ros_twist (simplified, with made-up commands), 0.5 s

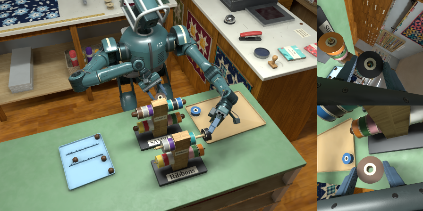R 408 -32 150, 44 40 -80, 18 -92 -36, 57. L 749 85 213, 62 -75 -22, 34 0 94, 57. Base. Camera 1426 -358 1219, -65 21 -73, 31 95 -1

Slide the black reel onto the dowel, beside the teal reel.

right_twist: {linear: {x: 0.000, y: 0.000, z: 0.000}, angular: {x: 0.00, y: 0.00, z: 0.00}}
right_gripper: {position: 0.049}
left_twist: {linear: {x: 0.000, y: -0.017, z: 0.000}, angular: {x: 0.00, y: 0.00, z: 0.00}}
left_gripper: {position: 0.049}
cmd_vel: {linear: {x: 0.000, y: 0.000}, angular: {z: 0.000}}
